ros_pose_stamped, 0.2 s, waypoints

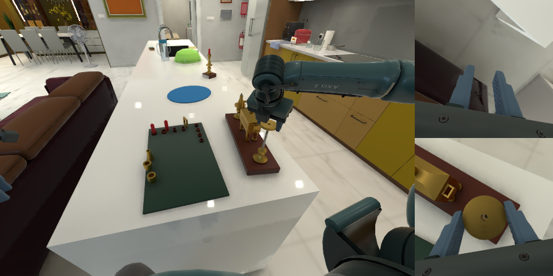R 449 -386 196, 23 -44 -87, -89 -46 0, 53. L 530 361 121, 0 1 -100, -97 -25 0, 27. Base. Head -22 38. Camera 110 -32 487, 73 -29 -62, -37 -93 0
right_pose: {position: {x: 0.4491, y: -0.3856, z: 0.1960}, orientation: {x: 0.825, y: -0.502, z: 0.222, w: 0.134}}
right_gripper: {position: 0.0534}
left_pose: {position: {x: 0.5299, y: 0.3614, z: 0.1212}, orientation: {x: -0.791, y: 0.612, z: 0.004, w: 0.003}}
left_gripper: {position: 0.0266}
base: {forward: 0.0000, left: 0.0000, turn_left: 0.000}
head: {pan: -0.383, tilt: 0.664}

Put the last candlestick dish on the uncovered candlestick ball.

right_pose: {position: {x: 0.4491, y: -0.3868, z: 0.1904}, orientation: {x: 0.825, y: -0.502, z: 0.223, w: 0.133}}
right_gripper: {position: 0.0436}
left_pose: {position: {x: 0.5297, y: 0.3611, z: 0.1215}, orientation: {x: -0.791, y: 0.612, z: 0.000, w: 0.003}}
base: {forward: 0.0000, left: 0.0002, turn_left: 0.000}
